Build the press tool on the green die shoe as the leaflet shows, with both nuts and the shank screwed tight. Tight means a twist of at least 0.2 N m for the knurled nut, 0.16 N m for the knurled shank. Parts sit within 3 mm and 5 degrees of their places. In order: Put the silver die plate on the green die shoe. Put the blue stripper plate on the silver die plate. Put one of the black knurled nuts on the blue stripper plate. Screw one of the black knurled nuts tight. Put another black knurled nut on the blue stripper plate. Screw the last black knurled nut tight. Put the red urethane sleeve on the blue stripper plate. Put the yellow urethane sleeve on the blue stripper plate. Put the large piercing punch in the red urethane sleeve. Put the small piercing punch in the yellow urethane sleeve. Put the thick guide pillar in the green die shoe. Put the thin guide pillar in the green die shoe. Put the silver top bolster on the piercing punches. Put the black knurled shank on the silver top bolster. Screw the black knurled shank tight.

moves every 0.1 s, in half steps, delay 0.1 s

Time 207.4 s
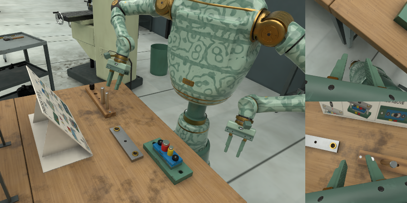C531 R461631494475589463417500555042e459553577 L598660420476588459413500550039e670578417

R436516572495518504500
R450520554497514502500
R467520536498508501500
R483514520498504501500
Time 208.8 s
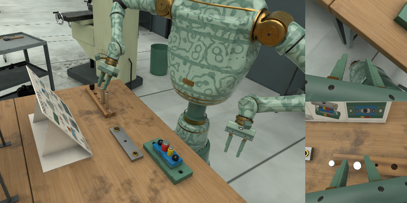C531 R445644509468587463424500565035e461545581 L598660420477588459413500550039e670578417

R502526499
R500518500
R500516500
hold
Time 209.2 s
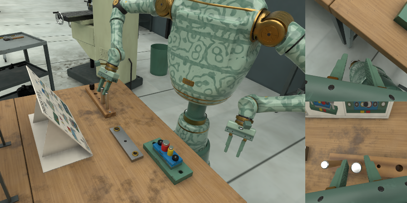C531 R445650508468587463424500565035e461550580 L598660420476588459413500550039e670578417

R501502502
hold
R500500500500500500475
hold
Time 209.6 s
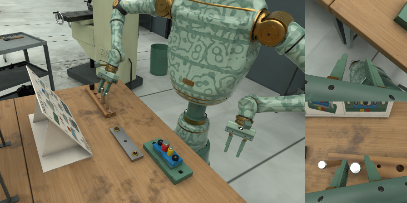C531 R445651509468587463424500565035e461551580 L598660420477588459413500550039e670578417

hold
hold
hold
hold
R500478500
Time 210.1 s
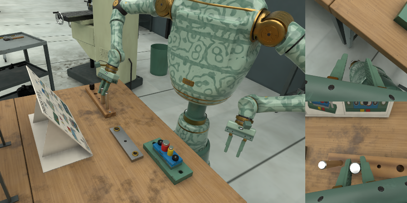C531 R445652509468587463424500565019e461551580 L598660420476588459413500550039e670578417

R499458498
R490450483
R483452460
R490458425
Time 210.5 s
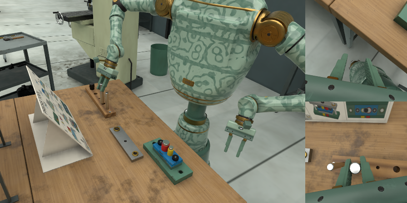C531 R444643506468587463424500565019e461547580 L598660421476588459413500550039e670578417

R506466396
R532476385
R554482387
R569488395498498501500
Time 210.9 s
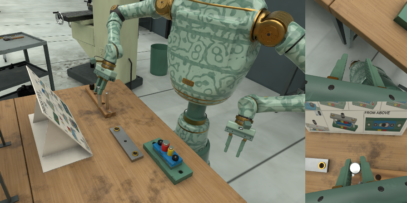C531 R447637484469588464424500565019e458559573 L598660420477588459413500550039e670578417

R580494400
R587498405
R591500411
R596502418
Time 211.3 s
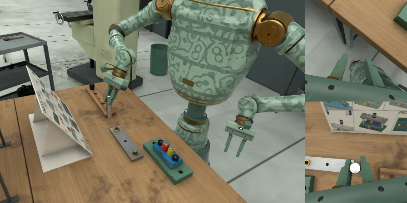C531 R465637463469587463424500565019e460579555 L598660420477588459413500550039e670578417

R602506423500498500500
R605508431
R609508436
R612512443
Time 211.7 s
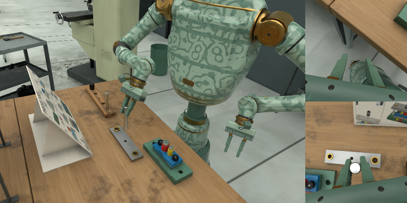C531 R487638446469588463423499564019e469594533 L598660420477588459413500550039e670578417

R613514452
R606514465497498500500
R592512477
R567510491
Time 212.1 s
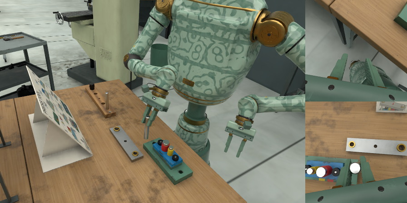C531 R511642437469587463423500564019e485604517 L598660420477588459413500550039e670578417

R543508498
R522502499
hold
hold
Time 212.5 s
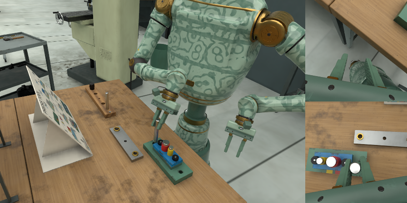C531 R519643436469587462423500564019e492607513 L598660420477588459413500550039e670578417

hold
R498500501
R498504501
R496508501
R494508499502500499500
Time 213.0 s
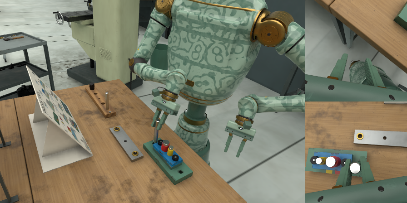C531 R518644436469588463423500564019e492607513 L598660420476588459413500550039e670578417

R497508500
R498508501
R500508503
R500508500
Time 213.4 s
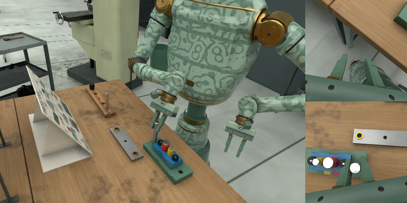C531 R518647436470588463423500564019e491607514 L598660420477588459413500550039e670578417

R500508500
R500508503
R500508503
R500508503500500500500
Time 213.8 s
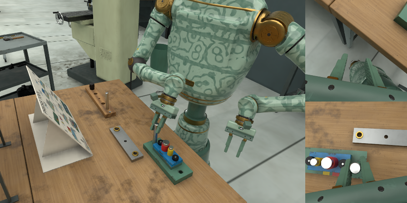C531 R518649435470588463423501564019e491606514 L598660420477588459413500550039e670578417

R500508500
R500508500
R501506502
R501506502
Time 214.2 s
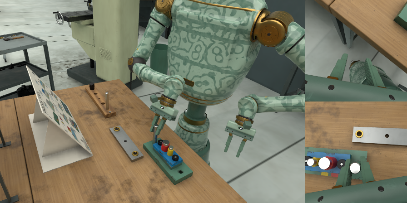C531 R518651435470588463423501564019e491606514 L598660420476588459413500550039e670578417

R500504503
hold
hold
R500502500500500500513
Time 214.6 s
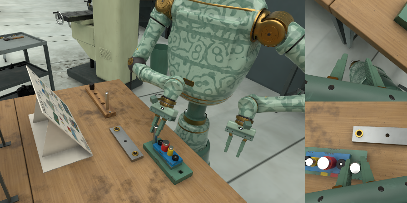C531 R518652435470588462423501564019e490606514 L598660420476588459413500550039e670578417

hold
hold
hold
R500496500
R501480502
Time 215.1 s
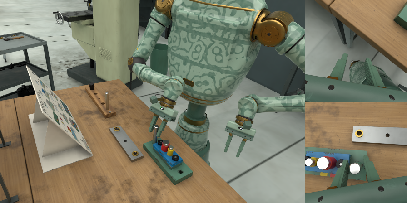C531 R518652435470588462423501564032e490606514 L598660420477588459413500550039e670578417

R501462502
R498450501
R495446504500500500506
R474454526
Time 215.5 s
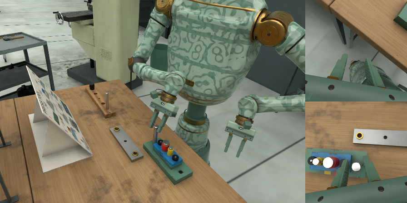C531 R518645436470588462423501564032e491606514 L598660420476588459413500550039e670578417

R447464553
R427474570501502502500
R417480580
R414484582
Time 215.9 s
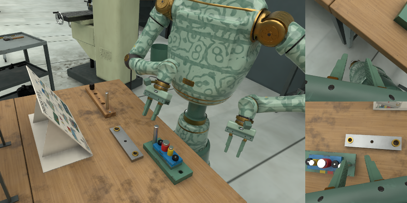C531 R508636445470588462423501564038e484605524 L598660420476588459413500550039e670578417

R412488584
R414492585502502499500
R414496585
R414498585501502502500
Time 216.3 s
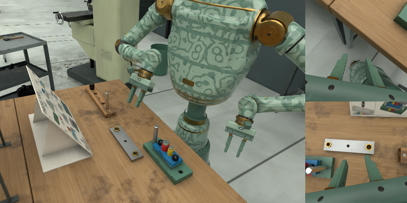C531 R489634464470588462424501564038e468593546 L598660420476588459413500550039e670578417

R412498584501502502500
R414502585
R416506581
R425508574
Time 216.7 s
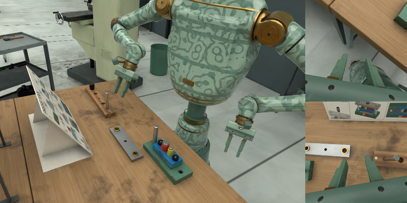C531 R470634482469588463424500565038e460570568 L598660420476588459413500550039e670578417

R437510563500502500500
R454510546
R470510530
R485506513
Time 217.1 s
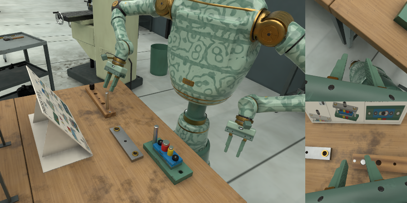C531 R456636496468587463425500566038e460552578 L598660421476588459413500550039e670578417

R496502505
hold
hold
R498518497500500500493
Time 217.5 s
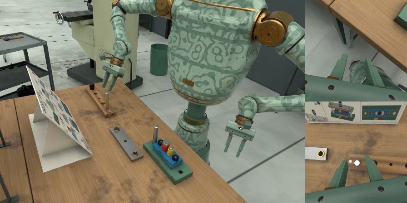C531 R454637498468587463425500566038e460551579 L598660420476588459413500550039e670578417

R494538492
R497546492
R499546496
R500538497
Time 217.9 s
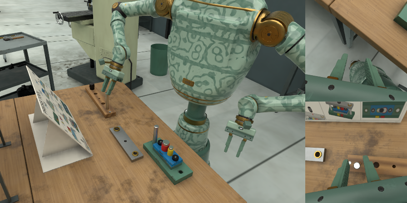C531 R453644496468588463425500566031e460556577 L598660420477588459413500550039e670578417

R500526500
R501518502
R501516502
hold
